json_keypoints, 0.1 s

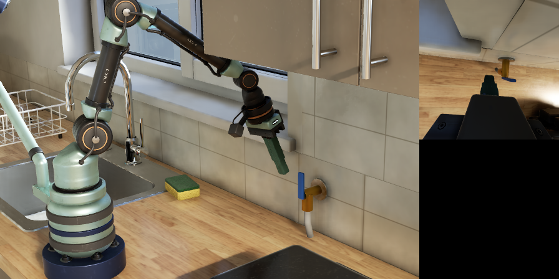R 435 -154 1071, 34 -12 -93, 0 -99 13, 0. Camera -580 -1264 1615, 56 77 -30, 80 -60 -3
{"arm": {"points": [393.5, -139.0, 1182.5, 434.7, -143.7, 1069.5, 434.8, -163.5, 1072.1]}}

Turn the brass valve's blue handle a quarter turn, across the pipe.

{"arm": {"points": [393.2, -143.2, 1182.4, 434.8, -147.9, 1069.5, 434.9, -167.8, 1072.1]}}
